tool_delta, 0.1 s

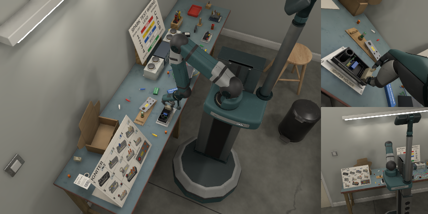R 46 1545 1093, 7 99 10, -91 2 42, 19, tips 15 24 124, 16 71 125, 6 46 63. Base. Camera 1614, 0 82 57, 100 0 0

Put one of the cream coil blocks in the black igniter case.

R500500503500500500485t501508498i501493499m500500500 B500500500
